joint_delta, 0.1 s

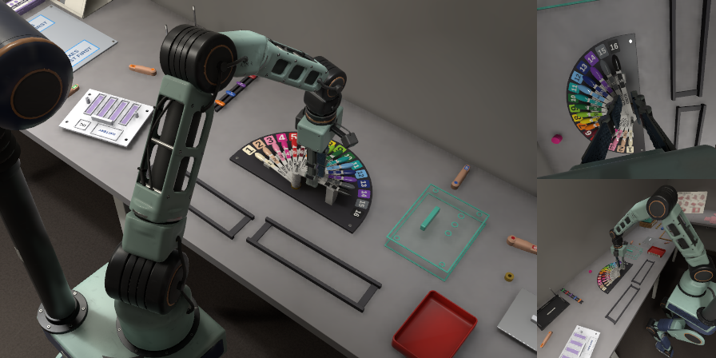R joints -24 34 -23 100 17 49 70, 530 56 81, 0 0 -100, -97 -23 0, 23. Torso joints 310. Base. Camera -277 -563 1238, 47 45 -76, 69 -72 0

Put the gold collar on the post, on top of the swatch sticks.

R502485495491491523497511 B500500500
